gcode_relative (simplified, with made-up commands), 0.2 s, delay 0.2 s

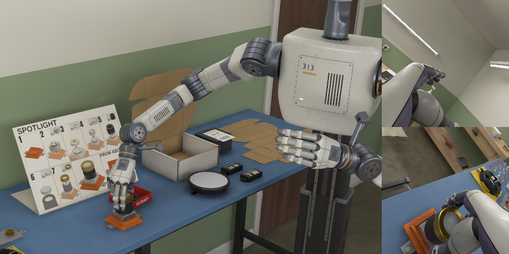R 329 -547 77, -1 0 -100, 98 19 -1, 68, tips 16 5 125, 24 88 125, 7 89 125, -10 40 66, -22 39 60. L 597 42 523, 22 -97 10, -89 -24 -39, 96, tips 15 12 123, 21 -106 124, 4 -106 125, -13 -107 122, -28 -104 102. Base. Camera 1896 445 1043, -84 -41 -35, -45 89 4

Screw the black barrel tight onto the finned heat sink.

T1 G91 G1 X0.4 Y0.9 Z-0.2 A0.0 B-0.1 C22.5 S66.8
T1 M100 (thumb) -0.5 1.9 0.0
T1 M100 (index) 0.0 -2.5 0.0
T1 M100 (middle) 0.0 -2.4 -0.5
